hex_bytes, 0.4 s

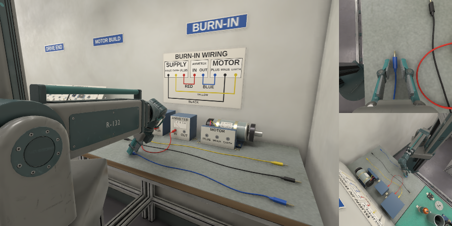R -159 312 746, -46 83 31, 56 0 83, 25. Base. Camera 337, 0 19 98, 100 0 0

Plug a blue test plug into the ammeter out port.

7FA7FF808800800800FFC800800800
